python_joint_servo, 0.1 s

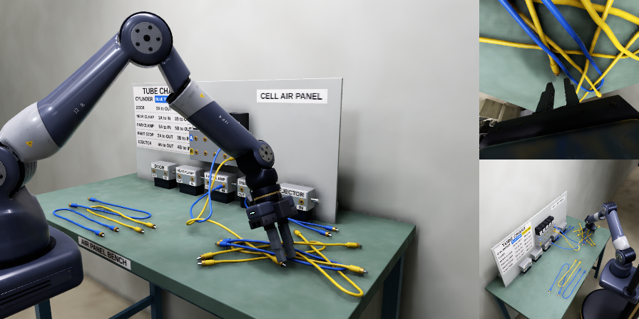R joints 34 55 77 -37 43 92, 466 -383 35, -8 -43 -90, 99 -16 -1, 22. Torso joints 548. Base. Camera -146 -756 390, 76 62 -20, 63 -77 -1
arm.servo_j([0.594, 0.967, 1.343, -0.641, 0.745, 1.599])
arm.gripper.move(0.022)
torso.move(0.548)
base.move(0.000, 0.000, 0.000)

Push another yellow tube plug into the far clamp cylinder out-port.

arm.servo_j([0.606, 0.995, 1.335, -0.657, 0.722, 1.608])
